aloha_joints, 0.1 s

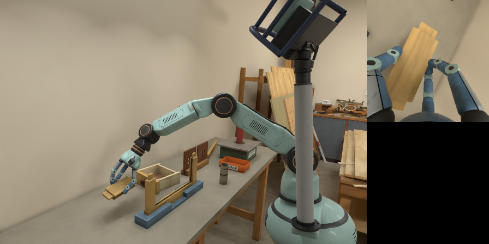R joints -26 45 69 42 36 -16, 608 418 139, 24 59 -77, 93 8 35, 33, tips 0 -61 146, 5 5 147, -4 4 147. Torso joints 274. Base. Camera -148 1068 617, 53 -82 -21, -83 -55 3
[-0.447, 0.785, 1.204, 0.725, 0.623, -0.282, 0.23, 0.000, -0.061, 0.146, 0.005, 0.005, 0.147, -0.004, 0.004, 0.147, 0.274, 0.000, 0.000, 0.000]

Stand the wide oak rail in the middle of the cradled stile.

[-0.468, 0.625, 1.429, 0.811, 0.396, -0.606, 0.32, 0.000, -0.022, 0.140, -0.030, -0.018, 0.112, 0.031, -0.018, 0.111, 0.274, 0.000, 0.000, 0.000]
